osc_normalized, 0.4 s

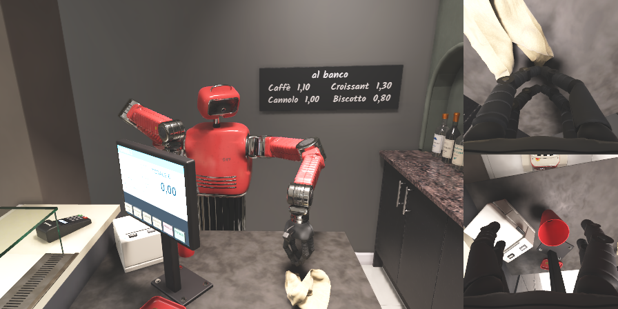R 541 -51 237, 0 0 -100, 0 100 0, 126, tips 18 -74 147, 18 74 147, -18 74 147, -18 -74 147. L 650 402 63, -1 0 -100, -52 -85 0, 0, tips 18 6 147, 18 -7 147, -18 -6 147, -18 6 147. Camera 1668 372 755, -94 -17 -30, -17 98 -3

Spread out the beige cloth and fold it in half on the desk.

[0.000, 0.000, 0.000, 0.000, 0.000, 0.000, -1.00, 0.000, 0.000, 0.000, 0.000, 0.000, 0.000, 0.000, 0.000, 0.000, 0.000, 0.000, 0.000, 0.049, -0.021, -0.146, 0.059, 0.086, -0.001, 0.54, 0.000, 0.130, 0.007, 0.000, -0.140, 0.014, 0.000, -0.138, 0.012, 0.000, 0.142, 0.014]
